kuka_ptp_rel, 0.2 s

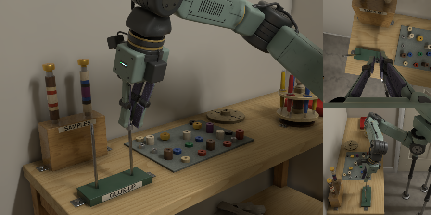R joints 39 115 -68 108 102 -101 -92, 679 135 144, 31 -8 -95, -26 -97 0, 12. Torso joints 566. Camera 314 702 374, 44 -85 -30, -89 -45 -2

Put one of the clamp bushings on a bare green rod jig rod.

PTP_REL {A1 0.33, A2 -1.58, A3 -2.09, A4 2.73, A5 -1.82, A6 1.94, A7 1.57}
GRIP(0.4)
